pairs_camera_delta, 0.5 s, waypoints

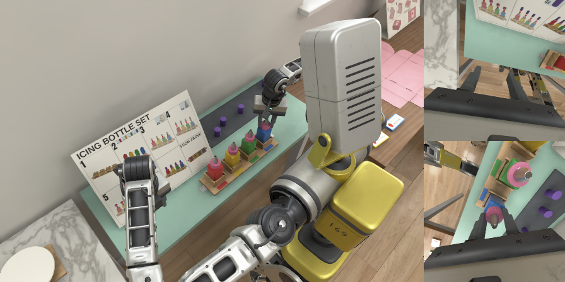R 202 -64 1093, -1 61 79, -99 -10 7, 34. L -163 190 806, -1 61 79, 74 -52 41, 57. Base. Camera 947, 0 -61 -79

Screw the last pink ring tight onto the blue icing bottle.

R: position x=+0 y=+0 z=+0 rotation rx=-0.1 ry=+15.3 rz=+19.3 grip=-6 | L: position x=+0 y=+0 z=+0 | base forward=+0 left=+0 turn_left=+0.0
